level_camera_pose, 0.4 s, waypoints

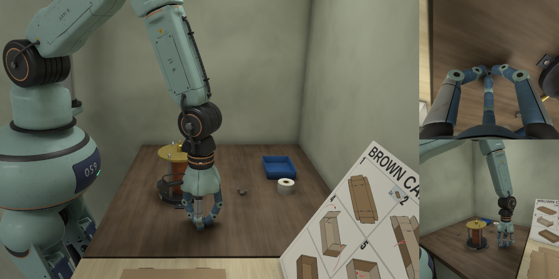R -22 460 673, 0 100 0, 12 0 99, 11, tips 0 -14 146, 12 7 146, -11 5 145. Camera 1274, 0 35 94, 100 0 0
R495615418500600500512500599011t500500500i500500500m500500500

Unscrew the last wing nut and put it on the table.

R495615418500600500512500599028t500491500i508505500m492505501
